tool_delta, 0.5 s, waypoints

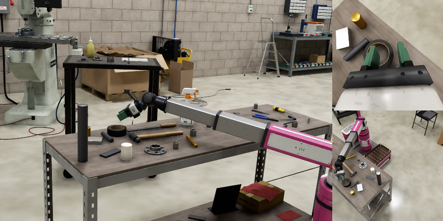R -211 630 2118, -83 56 5, 6 0 100, 46. Camera 723, 1 27 96, 100 -5 0

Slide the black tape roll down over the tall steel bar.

R474500548
